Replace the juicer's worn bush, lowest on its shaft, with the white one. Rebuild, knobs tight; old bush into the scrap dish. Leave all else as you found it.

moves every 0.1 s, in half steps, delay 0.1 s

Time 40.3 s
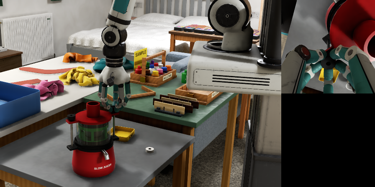C519 R481631592500600500439500579021t500482646i518494646m512515645r489516646l482495646e518474580

R502494502500394500500
R502494502502394500500
R502494502500394500500
R502494500500394500500
R502494500500394500500
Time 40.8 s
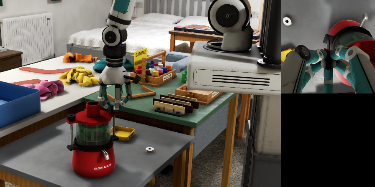C519 R481631592500600500400500494022t500482646i518495646m511516646r489516646l483495646e518474580

R502494500500394500500
R502494500500394500500
R502494500500394500500
R502494500500394500500
R502494500500394500500
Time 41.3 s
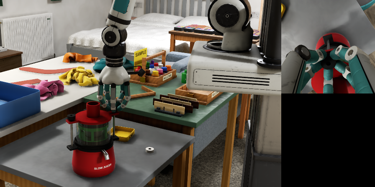C519 R481631592500600500448500414022t500482646i518495646m511516646r489516646l482495646e518474580

R502494500500394500500
R502494500500394500500
R502494500500394500500
R504494500500394500500
R504494500500394500500t500521486i473510481m483479482l527507481
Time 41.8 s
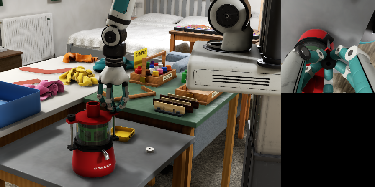C519 R481631592500600500542500409022t500482646i518495646m511516646r489516646l482495646e518474579

R504492500500400500500
R504492500500436500500
hold
hold
hold
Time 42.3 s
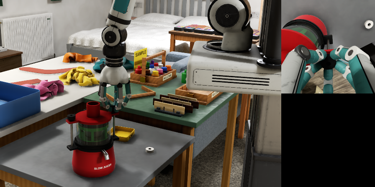C519 R481631592500600501589500455022t500482646i518495646m511516646r489516646l482495646e518474579

R502498500500500500500
hold
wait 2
R504494502500502500500t500513493i483506490m489487491r511484490l517505491
Rt500502499i497501499m498498499r502497499l503501499
R504494502500502500500t500499500i501500500m500501500r500500499l500499500
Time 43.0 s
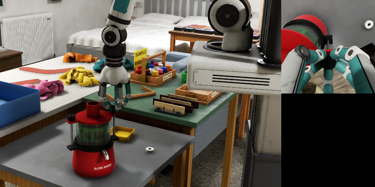C519 R481631592500600500589500454022t500482646i518495646m511516646r489516647l482495647e518474579

Rr500500499l500500499
R504496502500504500500t500500499i500501499m500500499r500500499l500500499
R504496502500506500500t500500499i501500499m501501499
R504496502500514500500t500497499i504499500m502503500r498503500l498499499
R504498502500528500500i503499500l498499499
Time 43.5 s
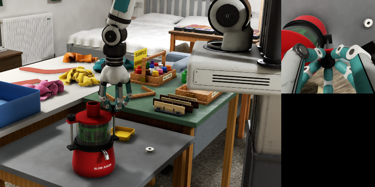C519 R481630592500600500587500451027t500479646i520495646m512518645r488518647l479494647e518474579

R504498502500558500500m501501500l498499499
R502498502500588502500
R502498502500602502500l501500500
R502500500500606500500l501500500
R502500500498606500500t500500501i501499500m501500501l499500500
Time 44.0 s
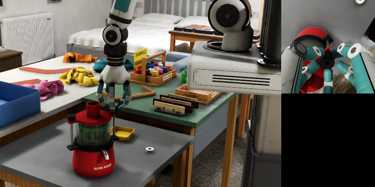C519 R482630592500600500537500407032t500477645i523494646m513519646r486520647l477493646e519473579

R500498500500606500500t500499501m501501501
R502498502500606500500i501499500
R502498502500606500500t500499500
R502500502500606500500
R502500500500606500500t500499500m501500500
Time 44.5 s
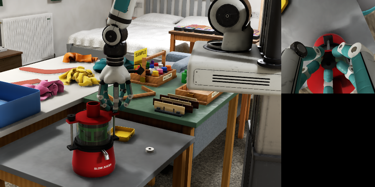C519 R481630592500600500444500417033t500475646i524493646m514520646r486521647l476493646e518474580

R502500500500606500500
R502498500500606502500
R502498502500606502500
R502498502500606500500
R502500500500606500500
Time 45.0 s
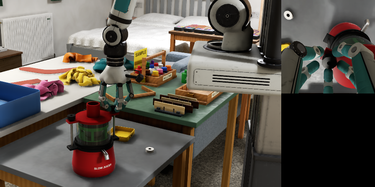C519 R481631592500600500400500499034t500475646i524493646m515520646r486521647l476493646e518474580

R502500500500606500500
R502498500500606500500
R502498502500606500500
R502498502500606502500
R502500502500606502500
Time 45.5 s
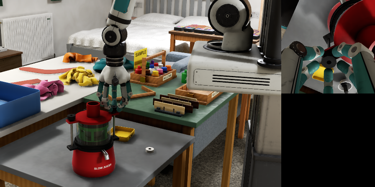C519 R481631592500600500443500582034t500475646i524493646m515520646r486521647l476493646e518474579

R502498500500606500500
R502498500498606500500
R502498500500606502500
R504500502500606500500
R502500500500606500500
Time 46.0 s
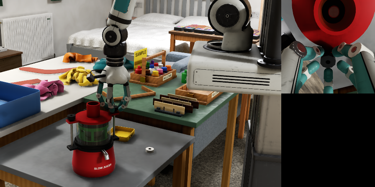C519 R481631592500600500536500593034t500475646i524493646m515520646r486521647l476493646e518474580

R502500500500606500500
R502498500500606500500
R502498500500606500500
R500498500500606502500
R500500500500598502500
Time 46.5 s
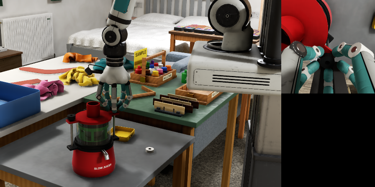C519 R481631592500600500597500523034t500475646i524493646m515520646r486521647l476493646e518474580

R500500500500562500500
R502498500500524500500
R502498500
hold
Rt500501500i499500500m499499500r501498500l501500500
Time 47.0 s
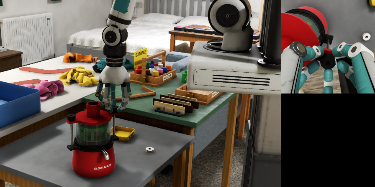C519 R481631591500600500599500485034t500475646i524493646m515520646r486521647l476493646e518474580

R502498502500498500500t500504500i496501500m497497500r503496500l504501500
Rr503496500
R502498502500498500500t500504500i496501500m497496500r503495500l504501500
R502498500500498500500t500504500i496501500m497496500r503495500l504501500
R502498500500496500500t500504500i496501500m497496500r500499499l504501500
R502500502500494500500t500501500i499500500m499499500r502497499l501500500
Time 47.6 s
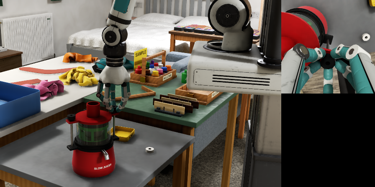C519 R481631592500600500599500487024t500479647i519494647m512516647r488516648l480494647e518474580

R502500502500486500500t500508496i488504494m493490493r508488493l511504494
R502500500500470500500t500516490i479507486m487481485r515479485l522507486
R502500500500440500500t500521487i473509480m483476480r519475478l528510480
R502498500500410500500t500520488m484477481r519476479
R502496500500396500500t500519488i474507482l526510482
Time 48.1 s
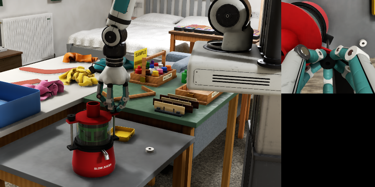C519 R481631592500600500599500512020t500481646i517495646m510515646r489515647l482494646e518474580

R502496500500392500500
R502498502500392500500r518476480l526509482
R502498502500392500500
R502498502500392500500
R502498500500392500500
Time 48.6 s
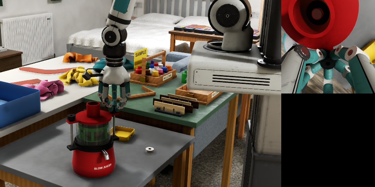C519 R481631592500600500546499589020t500482646i517495646m510514646r489515647l482494646e518474579

R502498500498392500500
R502498502498392500500
R502498502500392500500
R502498500500392500500
R502498500500392500500
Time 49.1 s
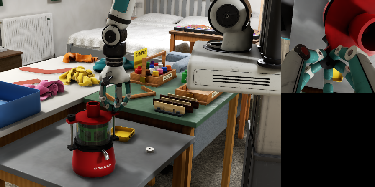C519 R481631592500600500451500587020t500481646i517494646m510514646r489515647l482494646e518474579

R502498502500394500500
R502498502500392500500
R502498502500392500500
R502498500500392500500
R504498500500392500500
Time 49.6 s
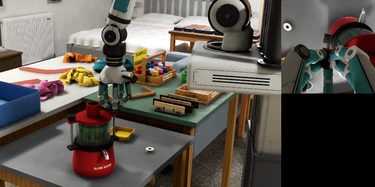C519 R481631592500600500400500507020t500482646i517494646m510514646r489515647l482494646e518474579

R504498502500392500500
R502498502500392500500
R502498502500392500500
R502496502500392500500
R502496502500394500500
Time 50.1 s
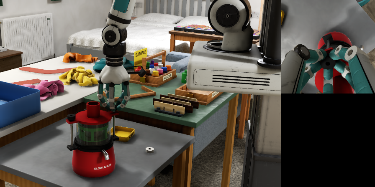C519 R481630592500600500439500421020t500482646i517495646m510515646r489515647l482494646e518474579

R502498502500394500500
R502498500500392500500
R502498500500392500500
R502498502500392500500
R502498502500392500500
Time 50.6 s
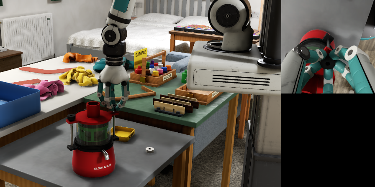C519 R481630592500600500532500405020t500482646i517494646m510514646r489515647l482494646e518474579

R502498500500392502500
R502498500500420502500
R502498502500462500500
hold
hold
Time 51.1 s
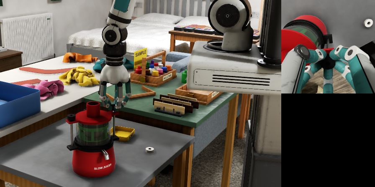C519 R481630592500600500589500453020t500482646i517494646m510514646r489515647l482494646e519473579

R502496500
R504480502500502500500
R506468508500506500500
R517478523500526500500
R528500542500550500500
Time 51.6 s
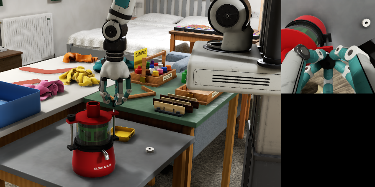C519 R481626593500600500587500450020t500482646i517494646m510514646r489515647l482494646e522471579

R537526558500572500500
R542542566500588500500
R544552566500598500500
R542554564500600500500i475509482l526510482
R542556560500598500500
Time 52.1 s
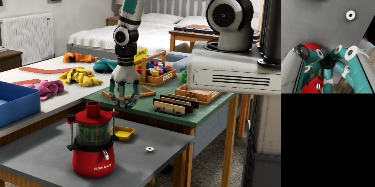C519 R491635608500600500530500405020t500482646i517495646m510514646r489515647l482494646e521475590

R540558560502598500500
R539560558502598500500
R539560558502598500500
R539560556502598500500
R537562556502598500500
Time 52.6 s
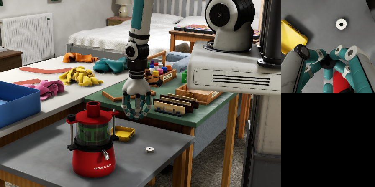C519 R501651624500600500443500418020t500482646i517495646m510515646r489515647l482494646e518488608

R535564552500598500500
R535566552500596500500
R533568550502594500500
R531570544502588500500
R524566533502564500500
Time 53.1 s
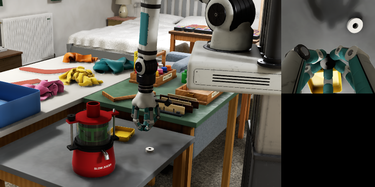C519 R510670638500600500400500492020t500482646i517495646m510515646r489515647l482494646e519504624

R517558521500538500500
R509542512502518500500
R502526504
R500512498
hold
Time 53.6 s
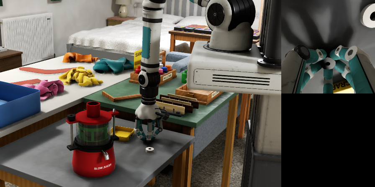C519 R513682642500600500402500517020t500482646i517495646m510515646r489515646l482494646e520518632

R502500498
hold
hold
Rt500514492i480506488m487482487r514481486l520508487
R502498498t500505497i493502496m495494496r505493496l507503496
Rt500499500i501500500m501500500r500501500l500500501
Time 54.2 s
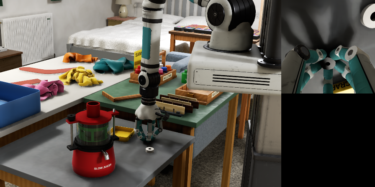C519 R513682642500600500402500517020t500481646i517495646m510515646r489515647l482494646e520518632

Rl499500500
Rm500500499r500500499
Rt500500499i500500499m500500499r500500499l500500499
Rt500497500i502499500m501502500r499502500l498499500
R502496498t500496500i504499500m502503500r498503500l496499500
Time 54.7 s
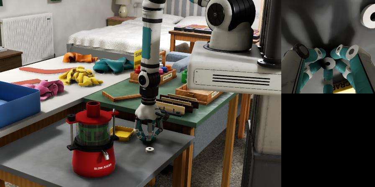C519 R513682642500600500401500517025t500479646i519494646m512516646r488517647l480494646e520518632

R502480498r498503500
R500460498m502503500r498503500
R496440494500506502500i502499500
R491426486500518502500r499501500
R479416475498534500500t500499501i501499501
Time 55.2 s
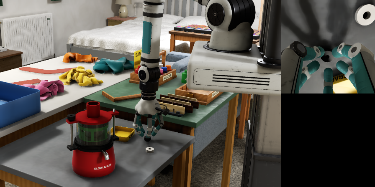C519 R512675642500600500402500519033t500475646i523493646m514520646r486520647l476493646e521511629

R468412462498550500500
R459414452500562500500
R453418445500570500500l500499500
R449424441500572500500m501500501
R446428439498572500500
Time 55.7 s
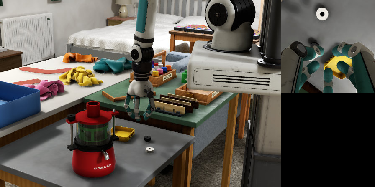C519 R503652632500600501421500561035t500474647i524492647m514521646r485521647l476492646e520491614

R446432437498574500500
R444436437498574500500
R442438435500574500500
R440440433500574502500
R440444431498572502500
